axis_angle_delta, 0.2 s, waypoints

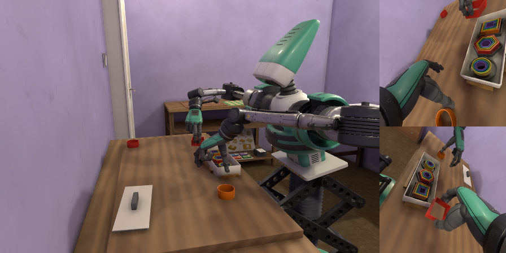R 428 -182 924, 2 1 -100, 26 96 1, 54, tips 15 12 124, 23 81 126, 6 81 125, -10 43 56, -22 42 51. L 442 130 913, 0 0 -100, -73 68 0, 93, tips 15 7 125, 24 -101 126, 6 -101 125, -10 -40 66, -21 -39 59. Base. Camera 681 980 1282, -18 -95 -24, -98 19 -3

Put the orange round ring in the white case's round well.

right position: -2.2 3.7 -0.1; rotation: 0.05 0.04 1.00 7.8; gripper: 3.9; thumb: 0.0 1.2 -0.1; index: -0.1 -0.5 0.0; middle: 0.0 -0.7 -0.1; ring: 0.0 0.0 0.0; little: 0.1 0.0 0.0
left position: -0.5 4.9 -0.2; rotation: 0.04 0.04 -1.00 8.8; thumb: 0.0 0.0 0.0; index: 0.0 0.0 0.0; middle: 0.0 0.0 0.0; ring: 0.0 0.0 0.0; little: 0.0 0.0 0.0
base: 0.0 0.0 0.0
